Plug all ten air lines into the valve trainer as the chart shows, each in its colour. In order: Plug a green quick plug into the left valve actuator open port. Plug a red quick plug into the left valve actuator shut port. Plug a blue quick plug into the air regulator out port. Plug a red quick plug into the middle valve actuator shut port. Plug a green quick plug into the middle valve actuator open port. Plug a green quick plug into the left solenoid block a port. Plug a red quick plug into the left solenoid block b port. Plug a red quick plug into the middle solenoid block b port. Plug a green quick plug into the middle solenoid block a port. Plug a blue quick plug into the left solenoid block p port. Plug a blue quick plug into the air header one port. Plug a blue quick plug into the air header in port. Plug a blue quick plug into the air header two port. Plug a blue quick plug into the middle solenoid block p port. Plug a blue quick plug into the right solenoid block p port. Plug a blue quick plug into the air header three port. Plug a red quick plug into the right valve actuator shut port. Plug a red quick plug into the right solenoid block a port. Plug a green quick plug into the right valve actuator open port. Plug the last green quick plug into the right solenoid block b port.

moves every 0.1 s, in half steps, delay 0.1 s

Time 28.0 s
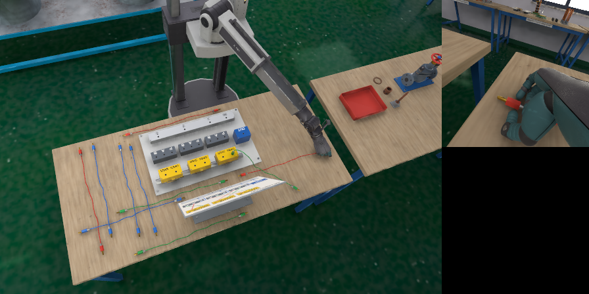C565 R681873424542590512533497406008t518529604i518567605m506536587r492532578l482532570e631821460

Rt499503500i500495499
Ri501495499
Rt499501500i501495499
Rt499500500i500499499
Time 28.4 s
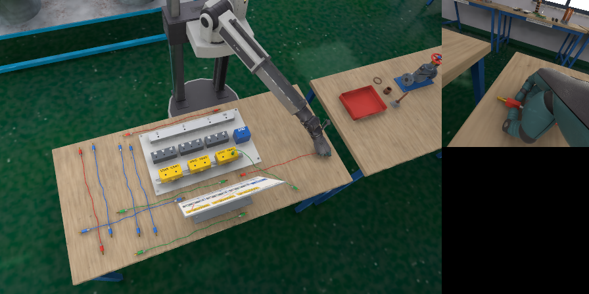C565 R681873424542590512533497406001t518533604i519561605m506536587r492532578l482532570e631821460

Rt499501499i500497498m500500499r500499498l501500499
Rt500505497i501494496m500498496r500499496l501499497
Rt500507497i501492496l502499496
R497498499m500498496r500499496l502499496
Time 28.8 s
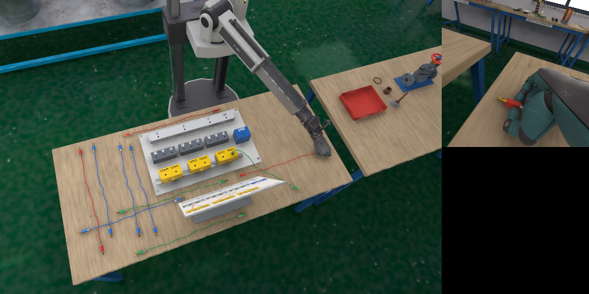C565 R681873424542590512533497406000t518534603i519560604m507535584r492531576l482532568e631822460

R497490499t500505498i501494497m500498496r500499496l502500496
R499482498t500504498i501495498m500498496r500499496l501499496
R497476499t500502498i500498499m500499496r500499496l501499496
R496470499m500499496r500499496l500500497
